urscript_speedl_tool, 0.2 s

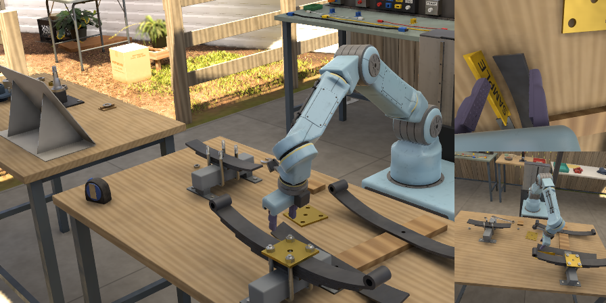R 100 751 1446, -5 95 30, 79 -14 60, 52. Camera 824, -3 37 93, 100 7 0

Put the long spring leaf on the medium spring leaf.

speedl(in_tool([0.006, -0.006, 0.078, 0.00, 0.00, 0.00]), a=5)
rq_move(70)
